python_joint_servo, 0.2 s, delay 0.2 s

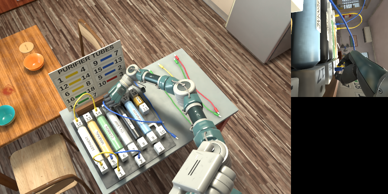R joints 65 50 -84 44 -16 73 25, 646 -286 869, 62 45 -64, -34 89 30, 11, tips 14 30 123, 15 68 126, 6 43 69, -10 41 60, -22 40 55. Torso joints 689. Base. Camera 132 190 2092, 25 -43 -87, -87 -49 -1
arm.servo_j([1.137, 0.866, -1.474, 0.767, -0.286, 1.270, 0.433])
arm.gripper.move(0.011)
arm.move_thumb(0.014, 0.030, 0.123)
arm.move_index(0.015, 0.068, 0.126)
arm.move_middle(0.006, 0.043, 0.069)
arm.move_ring(-0.010, 0.041, 0.060)
arm.move_little(-0.022, 0.040, 0.055)
torso.move(0.689)
base.move(0.000, 0.000, 0.000)

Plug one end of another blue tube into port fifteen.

arm.servo_j([1.174, 0.906, -1.474, 0.839, -0.302, 1.248, 0.483])
arm.gripper.move(0.012)
arm.move_thumb(0.015, 0.028, 0.124)
arm.move_index(0.015, 0.067, 0.126)
arm.move_middle(0.007, 0.043, 0.074)
arm.move_ring(-0.010, 0.040, 0.069)
arm.move_little(-0.022, 0.040, 0.057)
